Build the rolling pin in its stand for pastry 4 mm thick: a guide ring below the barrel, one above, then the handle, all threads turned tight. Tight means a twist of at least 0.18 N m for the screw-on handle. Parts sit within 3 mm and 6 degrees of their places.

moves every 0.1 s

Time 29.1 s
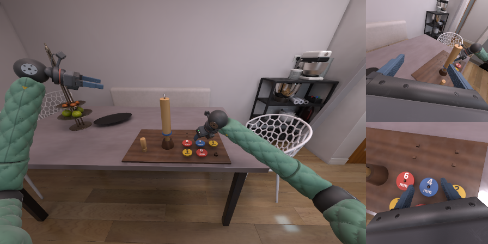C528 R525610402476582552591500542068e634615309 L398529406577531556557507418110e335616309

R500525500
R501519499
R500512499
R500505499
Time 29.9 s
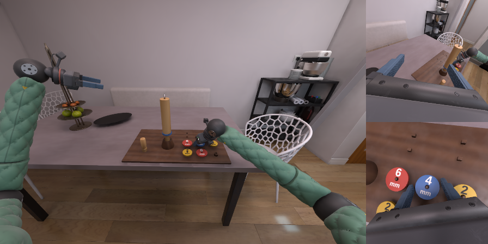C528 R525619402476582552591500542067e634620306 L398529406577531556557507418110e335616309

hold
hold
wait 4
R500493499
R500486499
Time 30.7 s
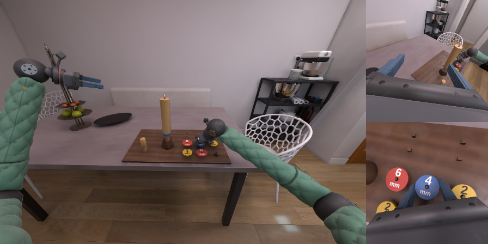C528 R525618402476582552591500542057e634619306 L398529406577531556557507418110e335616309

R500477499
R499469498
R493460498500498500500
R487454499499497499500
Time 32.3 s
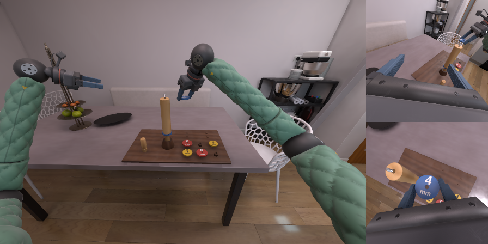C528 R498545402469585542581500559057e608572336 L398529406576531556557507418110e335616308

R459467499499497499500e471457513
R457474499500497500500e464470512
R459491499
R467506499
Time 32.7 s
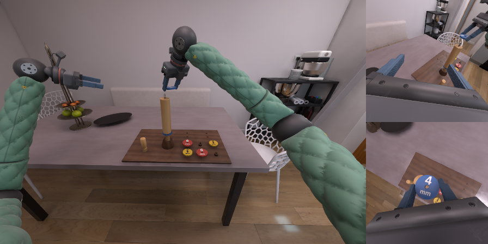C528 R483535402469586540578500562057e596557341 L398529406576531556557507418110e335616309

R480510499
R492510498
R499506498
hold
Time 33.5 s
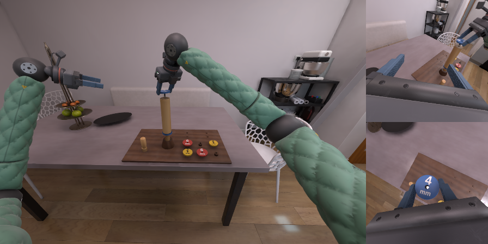C528 R475540402468586541578500562057e593559342 L398529405577531556557507418110e335615308

R501503498
R501504498
R501504498
R500504499
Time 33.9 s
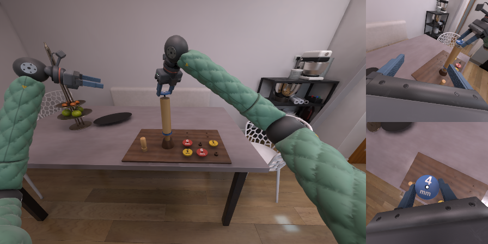C528 R475542402468586541578500562057e593560341 L398529405577531556557507418110e335615308

R500504499
R500504500
R500504500
R500504499
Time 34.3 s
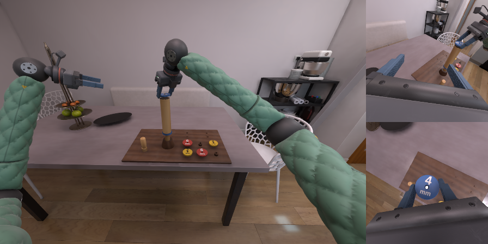C528 R475544402468586541578500562057e593561341 L398529405577531556557507418110e335615308

R500503498
R501502498501500502500
R501502498503500503500
R502502498504500503500
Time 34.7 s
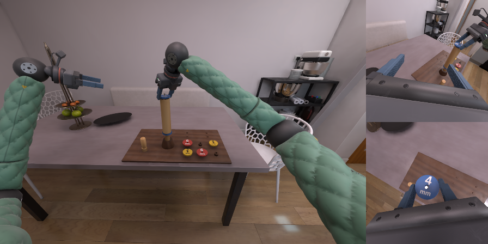C528 R475546402466584542578500562057e595564341 L398529405577531556557507418110e335615308

R501502497503500503500
R502500498502500502500
hold
R500498499499500500500
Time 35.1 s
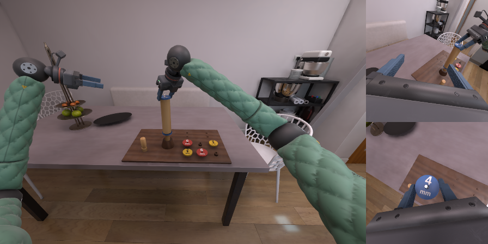C528 R475547402464582545578500562057e596566340 L398529405577531556557507418110e335615309

hold
hold
hold
hold
hold
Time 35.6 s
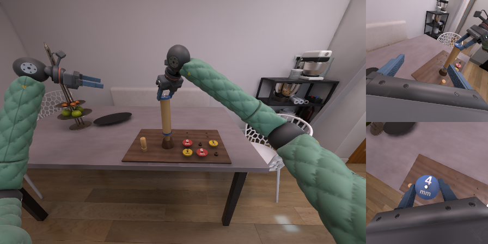C528 R475547402464582544578501562057e596566341 L398529405577531556557507418110e335615308

R501499499501500500513 L504502498498499501460
R501498498 L508507497495497503460
R504496494 L514513495491494506460
R508492489 L518517493488492507460
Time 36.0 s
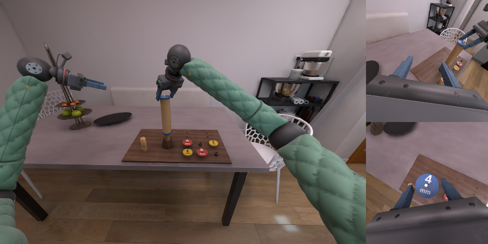C528 R476546400464582545578500562070e597566340 L402533404571541557562503421070e333612306

R515488482 L521520492487491508476
R521488474501500501500 L521522493486491509500
R526499467505500504500 L521523493485491509500
R527515466509500507474 L521522492485491509500
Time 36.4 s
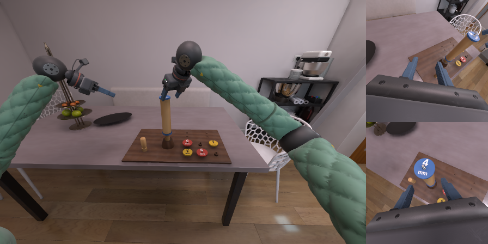C528 R484545390461578549578500562070e606567338 L411544402557560555572496430046e326600303

R524531471511500509500 L522521492485491509500
R518537478511500509500 L520519492486492508500
R509532487508500507500e518547483 L514515493489494506500
R501523496505499504500 L509511495493496504500
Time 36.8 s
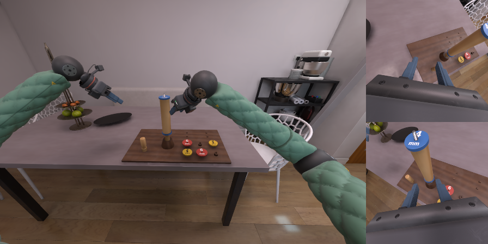C528 R490558382453566559579500562044e619586329 L418551400545575549579492439046e319580300

R497518501503499503500 L507507496495497503500e495470497
R497517502503500502500 L506507496495497503500
R499516501503500502500 L507506495495497503500e499481502
R499518502503500502500 L508507494495496503500e506503513
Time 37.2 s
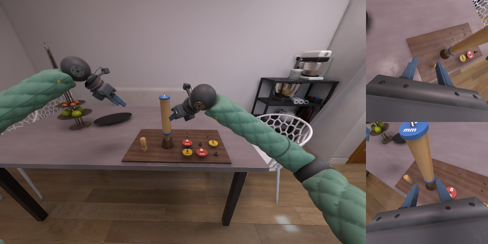C528 R489566384451562561578500562044e621595326 L421555399539580545582491444046e317569298

R497526505504500503500 L510510494493495504500e516529530
R494533507504500504500 L513513494491494505500e525539542
R493538509505500505500 L516516494489494507500e529536546
R492541510506500505500 L519517492488493508500e529525543
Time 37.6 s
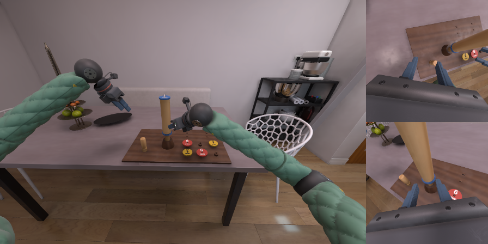C528 R486581387448555565578500562044e621607321 L426562397529589536587491452046e325580311

R491546509507500505500 L521518489486491508500e524512537
R491543509507500505500 L522519489486491509500e522499533
R493533507505500504500 L520519490486491509500e518493528
R496523504503500503500 L521520490485491508500e520492528
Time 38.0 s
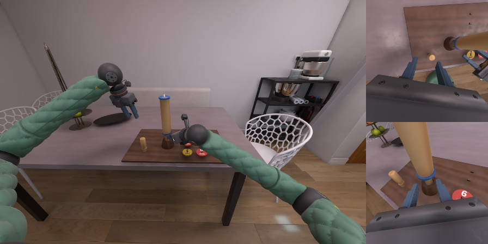C528 R482597391445547569578500562044e620623314 L434570393513597520594494466046e333580325

R498512502 L520522490486491508500e517492524
R499504500 L521529490486492508500e516492521
R500499499501500500500 L517535491488493507500e511492514
L511538494492495504500e503491504
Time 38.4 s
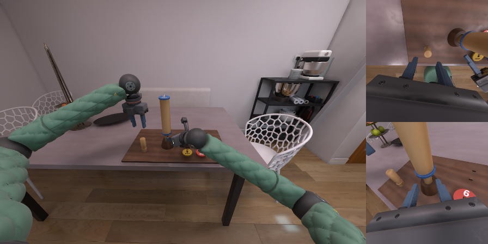C528 R482600392444545570578500562044e619626312 L442584389501600502597499478046e339576333

L505534496496497502500e495493496
L502524497e496497496
L501514498e500503499
L501504499
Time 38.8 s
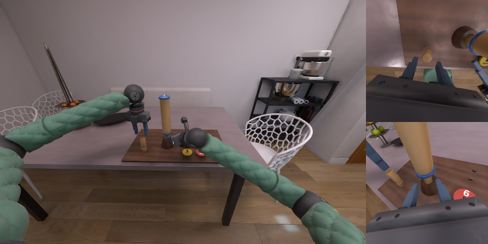C528 R482600392444545570578500562044e619626312 L442593389500600500598500479046e337573331

hold
hold
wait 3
L501497498
hold
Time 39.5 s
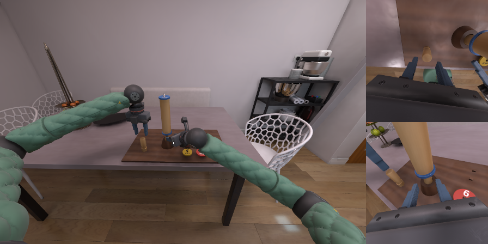C528 R482600392444545570578500562044e619626312 L443593389500600500598500479046e337574331

L501497499
hold
L501498499
L501499499
L501503499
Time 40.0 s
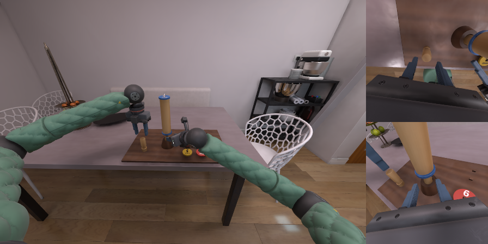C528 R482600392444545570578500562044e619626312 L443593389500600500598500479046e337574331

L500509499
L500518499
L500525499
L500527499
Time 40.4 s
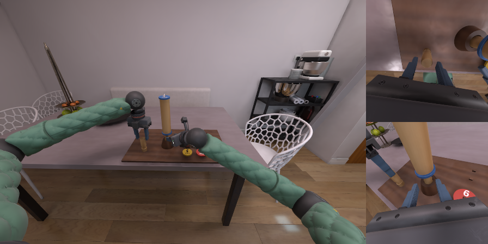C528 R482600392444545570578500562044e619626312 L443602389500600500598500479046e336576330

L500523499
L501516499
L501510499
L501504499
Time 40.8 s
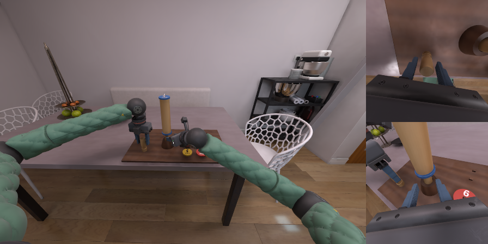C528 R482600392444545570578500562044e619626312 L443609389500600500598500479046e335578328

hold
L500498499501501500476
hold
hold
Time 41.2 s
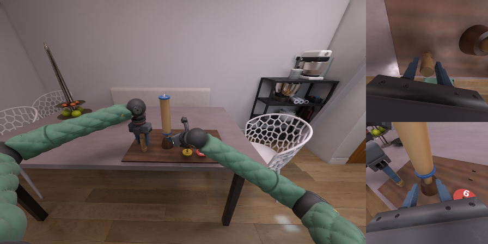C528 R482600392444545570578500562044e619626312 L442609389500600501598500478032e335578328

hold
hold
hold
R497501503 L501493499500500500491
R494504507 L501486499
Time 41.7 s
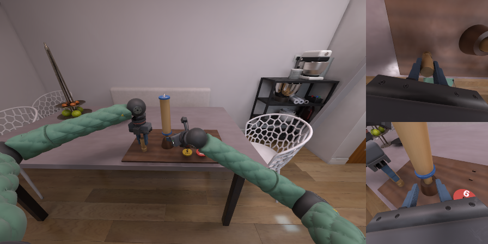C528 R482600392444545570578500562044e619626312 L442608389500600500598500478029e335578328

R491506511 L501477499500499500500
R490508513 L502468499500496500500
R488509514 L504461500500491500500
R489508514 L507459501500486501500e513492517
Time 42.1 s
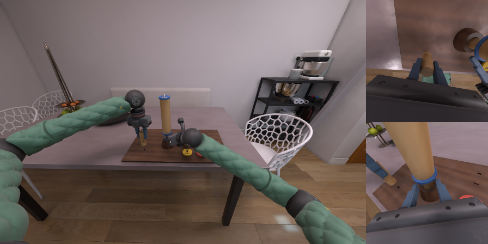C528 R478603397444545570578500562044e614628314 L443599389500600500598500482029e337575331

R490506512 L508459502500483501500e514488518
R493505509 L508459501500482500500e510479514
R496502504 L508460501500482500500e508475512
L508459501500481500500e508469511
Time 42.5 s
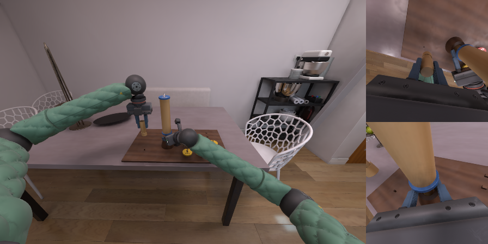C528 R474607402444545570578500562044e610628315 L446583390500600500600500506029e341567336

Re498499501 L509460501500481500500e508468510
L508460501501481500500e508469508
L508460501501481500500e510473509
L509460502500482500500e511471509
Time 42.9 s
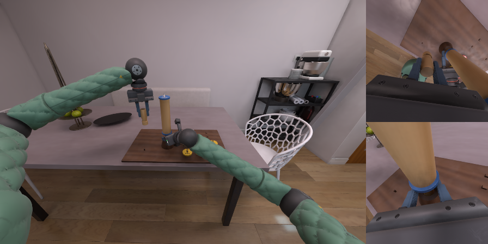C528 R474607402444545570578500562044e611628316 L449567391500600501594500534029e344553339

L509461502500482500500e509469506
L508460501500481500500e508465503
L508461501500481500500e508463501
L509460501500481500500e510462501
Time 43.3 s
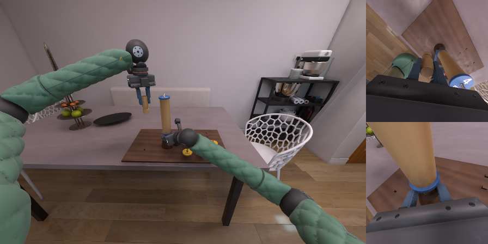C528 R474607402444545570578500562044e611628316 L453549392500600500579500561029e348538340

L511462502501482500500e513467503
L514463503501482500500e515466503
L518466505500481500500e518462503
L521467506500481500500e522463505
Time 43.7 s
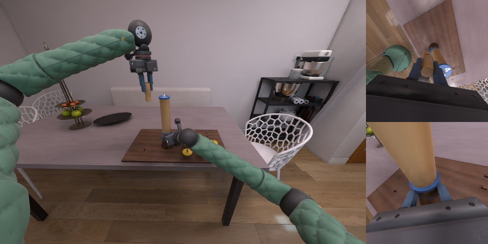C528 R474606402444545570578500562044e611628316 L458534394500600500560500580029e353522340

L526470507501481500500e525468508
L529475508501482500500e527468508
L530485509500484500500e527473509
L528496508500487500500
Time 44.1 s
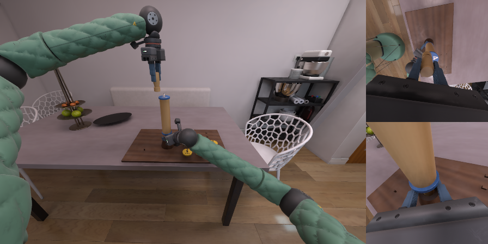C528 R474606402444545570578500562044e610628316 L469525398499600500537500593029e363508342

L521504506501492500500
L514506503501496500500
L506503500
L502500499
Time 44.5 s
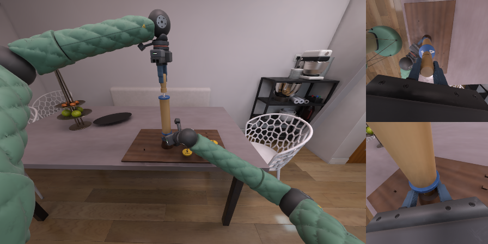C528 R473607402444545570578500562044e610628316 L475527400499600501530499595029e367506345

L501498498500500500500
hold
L501499499
L501501499
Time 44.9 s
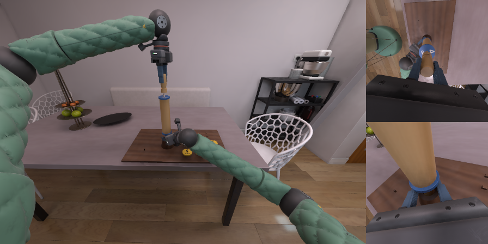C528 R473606402444545570578500562044e610628316 L475527400499600501530499595029e368506345

L501503499
L501503498499500501500
L500504498
R501498499 L501504498500500500500
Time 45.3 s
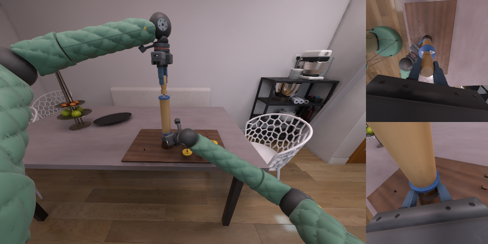C528 R473606402444545570578500562044e610628316 L475529400499600500530501595029e368507345

R501498499500500500466 L501504499
L501504499
L501504498
L501502498
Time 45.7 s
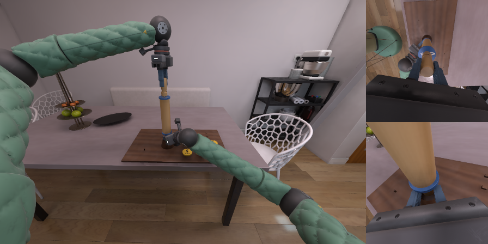C528 R474606402444545570578500562029e610628316 L475531400499600500530500595029e367508346

hold
hold
hold
hold
L500501499500511500500
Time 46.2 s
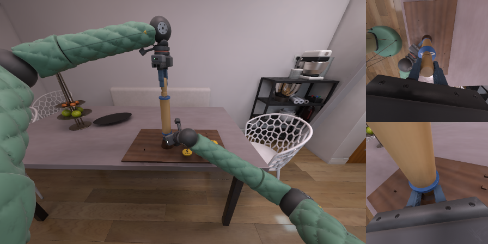C528 R474606402444545570578500562028e610628316 L475531400499600500531500595029e367508346

L500501499500525500500
L500501499499540500500e503509507
L501501499499550501500
L501501498499555501500
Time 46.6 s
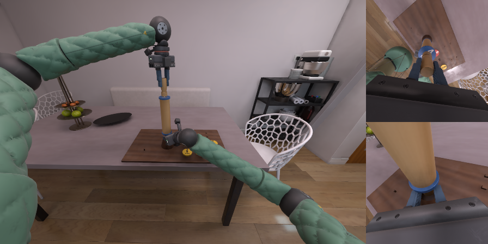C528 R474607402444545570578500562028e610628316 L475531400499600500580500561029e367511347

L501501498499557500500
L500501499499557500500e503514508
L500501499499557501500
L501501498499557501500
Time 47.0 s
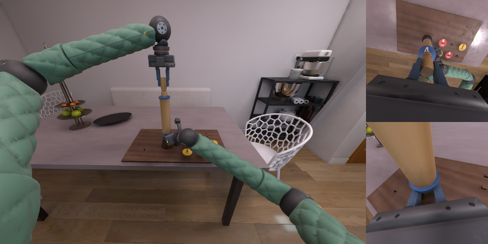C528 R474606402445545570578500562028e610628316 L475531400500600501600501494029e368515350

L501501498499558501500e505513509
L500501499499557501500
L500501499499557501500
L500501499499557501500e504513508
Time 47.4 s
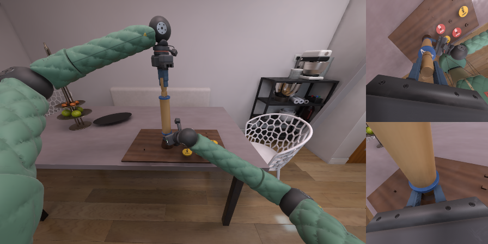C528 R474606402444545570578500562028e610628316 L475531400500600500555501416029e368520352

L500501498499557501500
L500501498499557501500
L501501499499558501500e505513508
L501501499499557501500
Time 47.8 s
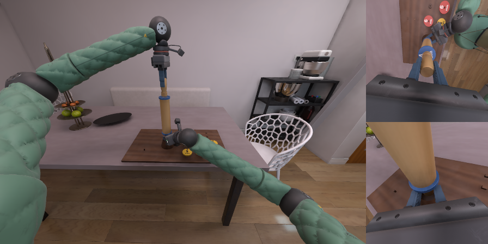C528 R474607402444545570578500562028e610628316 L475531400499600500476500403029e369524354

L501501498499558501500
L500501498499557501500e505513507
L500501499499557501500
L500501499499557501500e505513507
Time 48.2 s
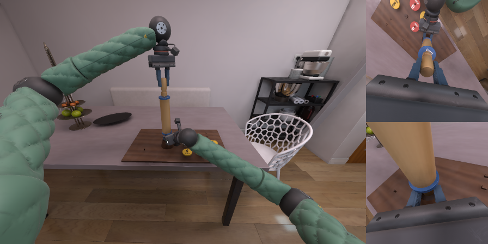C528 R474606402445545570578500562028e610628316 L475531400499600500413500451029e370528356

L501501499499556501500
L501501498499558501500e503507504
L500501498499557501500e502503502
L500501498499557501500e502503502
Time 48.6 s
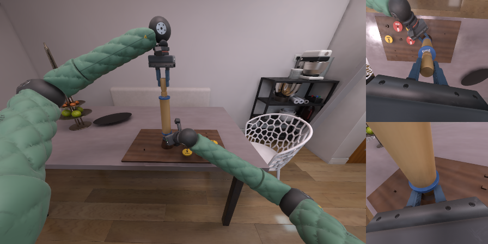C528 R474606402445545570578500562028e610628316 L475531400500600500405499531029e371530357

L500501499499555501500e503504503
L501501499499546501500e500495499
L501501499500531501511e498487495
L500501498500500501500e497487494
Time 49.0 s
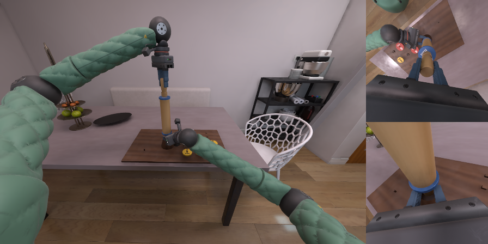C528 R474607402445545570578500562028e610628316 L475532400500600501435499576029e370527356

L500501499500470501500e500492497
L500501499500452501500
L501498499501446500500e501492498
L501496498501443500500
